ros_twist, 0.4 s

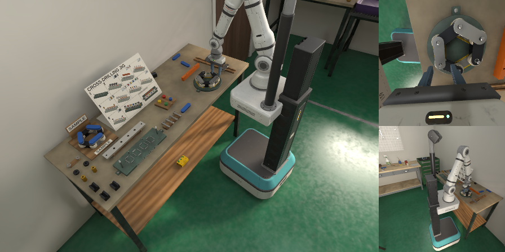R 369 78 89, 1 1 -100, 99 13 1, 44. Base. Camera -546 1135 1136, 51 -43 -75, -71 -70 -8

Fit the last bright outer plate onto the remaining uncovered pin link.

twist: {linear: {x: 0.073, y: -0.224, z: -0.009}, angular: {x: -0.01, y: 0.01, z: 0.04}}
gripper: {position: 0.044}
cmd_vel: {linear: {x: 0.000, y: 0.000}, angular: {z: 0.000}}
